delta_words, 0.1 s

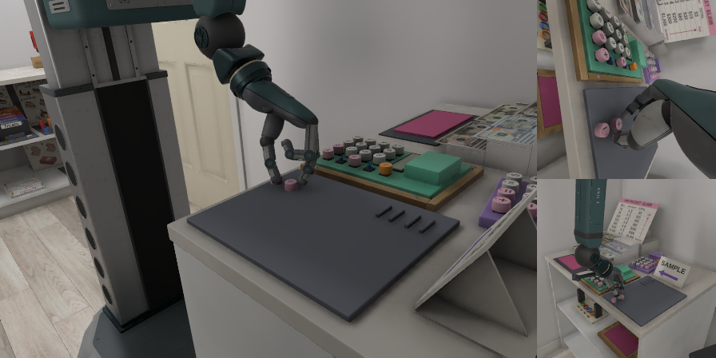R 15 231 539, -11 91 -39, 97 0 -26, 14, tips 15 26 124, 16 67 126, 6 43 74. Camera 1041, -3 40 92, 100 7 0

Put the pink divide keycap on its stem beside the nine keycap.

R down 7 away 1 tipaway 0 close 8t500505500i500494500m500500499
